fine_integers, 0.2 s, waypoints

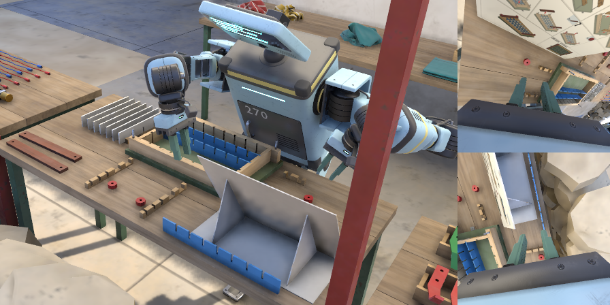R 621 24 259, -1 25 -97, 100 -1 -1, 29. L 369 347 208, 0 -43 -90, 19 -88 43, 30. Base. Camera 1519 771 960, -72 -47 -51, -58 81 5
62125,2400,25900,-20964,-20717,-2470,2941,36942,34709,20824,26819,2637,-576,3039,0,0,0

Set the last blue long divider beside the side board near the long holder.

64141,1678,23195,-20980,-20693,-2657,2941,36940,34754,20792,26811,2634,-582,3039,-4,-5,0
